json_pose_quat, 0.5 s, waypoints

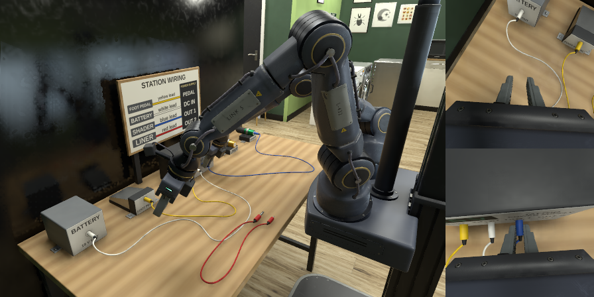R 614 84 874, 46 1 -89, 2 -100 0, 12. L 427 511 975, 44 20 -88, 42 -91 0, 24. Base. Camera -54 914 1398, 53 -75 -39, -82 -57 -1
{"right": {"position": [0.614, 0.084, 0.874], "rotation": [0.003, -0.971, -0.008, -0.238], "gripper": 0.012}, "left": {"position": [0.427, 0.511, 0.975], "rotation": [0.052, -0.947, -0.207, -0.241], "gripper": 0.024}, "base": [0.000, 0.000, 0.000]}

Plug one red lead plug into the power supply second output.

{"right": {"position": [0.607, 0.083, 0.888], "rotation": [0.002, -0.971, -0.006, -0.238], "gripper": 0.024}, "left": {"position": [0.423, 0.502, 0.972], "rotation": [0.043, -0.954, -0.173, -0.242]}}
